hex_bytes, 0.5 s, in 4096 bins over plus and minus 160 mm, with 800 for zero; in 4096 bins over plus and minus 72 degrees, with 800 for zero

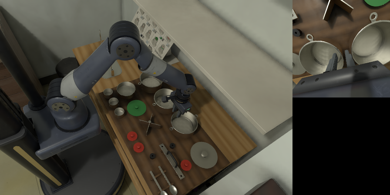R 213 842 536, 0 100 0, -50 0 86, 26. Base. Camera 907, 5 80 59, 100 -7 0

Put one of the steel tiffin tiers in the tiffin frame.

8038038357FC7FB800C28800800800
